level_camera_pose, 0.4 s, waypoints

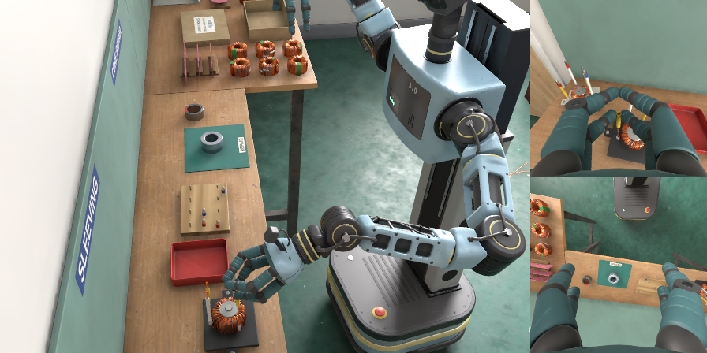R 59 625 1275, 0 100 0, 29 0 -96, 112, tips 19 -66 131, 19 66 131, -19 66 131, -19 -66 131. L -61 834 622, -87 41 -26, -29 0 96, 0, tips 19 7 130, 19 -6 130, -19 -9 131, -19 10 131. Base. Camera 1817, 0 67 74, 100 1 0
R515656569500600500529500404112t500500500i500500500m500500500r500500500 L485708405413541474471500596000t500500500i500500500m500500500r500500500 B500500500

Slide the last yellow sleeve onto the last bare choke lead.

L485723405413541474471500596000t500498499i500503499m500505498r500494498
